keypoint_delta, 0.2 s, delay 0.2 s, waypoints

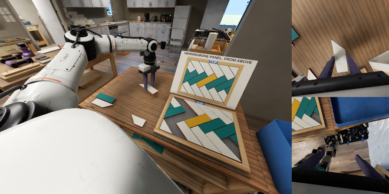R 402 241 -102, 0 100 0, 70 0 -72, 128. L 21 397 548, 0 100 0, 75 0 66, 47. Base. Head 46 42. Camera 494, 0 67 74, 100 0 0

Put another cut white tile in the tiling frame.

R500501500500499500500500500 L609499453499500485502500515 B500500500 E498500
